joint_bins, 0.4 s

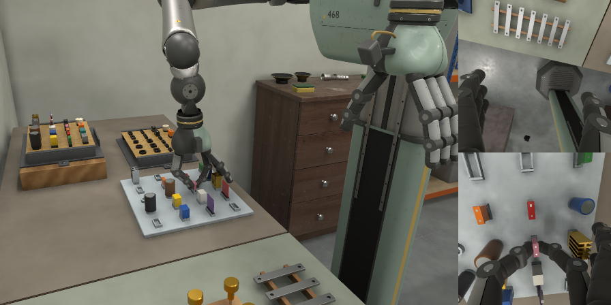R joints 84 28 -111 98 -68 -6 -11, 470 -130 27, -5 0 -100, -99 15 5, 0, tips 0 -8 144, 23 82 143, 0 8 146, -23 86 141. L joints 141 59 -134 132 -76 19 -115, 399 313 272, 0 1 -100, 0 -100 -1, 126, tips 0 76 145, 23 -74 147, 0 -74 147, -23 -74 147. Torso joints 791. Base. Camera 860 598 433, -52 -77 -37, -84 55 3

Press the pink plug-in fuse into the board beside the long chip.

143 141 136 147 114 138 133 0 128 128 128 128 126 129 128 127 127 128 126 129 128 128 128 128 128 128 128 255 128 128 128 128 128 128 128 128 128 128 128 128 128 128 128 128
